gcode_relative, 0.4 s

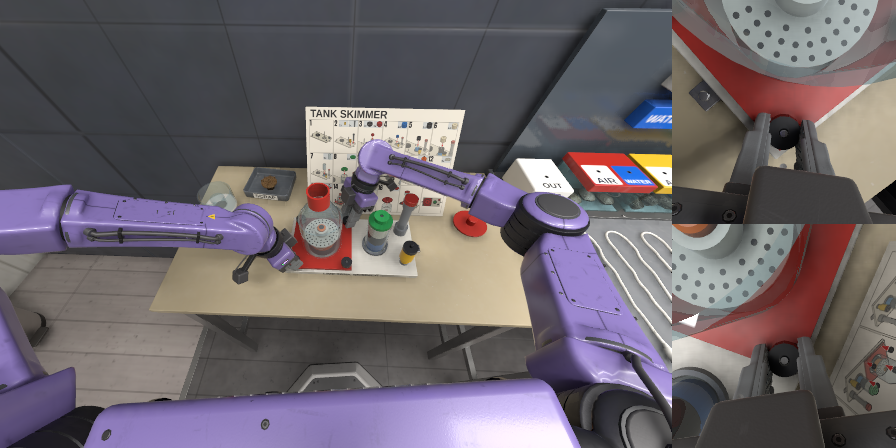R 548 -60 818, -13 28 -95, 91 43 0, 25. L 422 92 820, 18 -25 -95, -82 -58 0, 25. Base. Head -3 54. Camera 123 -3 1383, 59 -3 -81, -5 -100 0

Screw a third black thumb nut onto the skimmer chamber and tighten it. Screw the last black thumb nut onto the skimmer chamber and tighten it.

T1 G91 G1 X-0.3 Y-0.2 Z0.0 A0.4 B0.0 C-4.2 S0.0
T2 G91 G1 X0.1 Y0.0 Z1.0 A0.1 B-0.1 C-3.9 S0.5
